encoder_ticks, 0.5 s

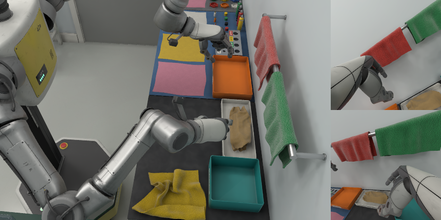R joints 39 47 -25 111 55 -59 71, 713 -165 278, 9 73 -68, 100 -9 4, 43, tips 12 10 134, 16 91 136, 7 47 80, -11 43 71. L joints 102 51 -88 100 -136 64 -90, 736 70 339, 44 -4 -90, -90 -1 -44, 27, tips 14 -21 134, 16 -81 136, 7 -47 80, -11 -43 71. Torso joints 703. Base. Camera 608 -766 1036, -5 64 -77, 100 7 0
2496,2580,1768,3315,2672,1373,2854,43,12,10,134,16,91,136,7,47,80,-11,43,71,3211,2624,1044,3187,496,2776,1025,27,14,-21,134,16,-81,136,7,-47,80,-11,-43,71,703,0,0,2048

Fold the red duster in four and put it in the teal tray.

2455,2602,1884,3337,2843,1437,2845,45,12,9,134,16,93,136,7,47,79,-11,43,71,3292,2615,1071,3182,492,2828,998,27,14,-21,134,16,-81,136,6,-47,80,-11,-44,71,702,0,0,2048
